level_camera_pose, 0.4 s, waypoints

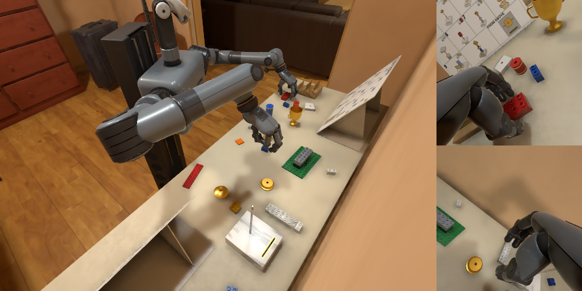R 122 526 534, 1 100 0, 77 -1 -64, 44, tips 17 17 123, 26 77 124, 6 77 125, -13 40 66. L 347 729 1124, 2 100 -3, -78 3 62, 47, tips 17 -15 124, 26 -78 125, 6 -79 124, -13 -41 67. Base. Camera 1512, -4 70 71, 100 6 0
R531632384501600500577499436044t500500500i500500500m500500500r500500500 L587682531502600497422503562047t500500500i500500500m500500500r500500500 B500500500

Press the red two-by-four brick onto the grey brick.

Rr500501499 L587685531502600498422503562047t500501500m500501500r500500499
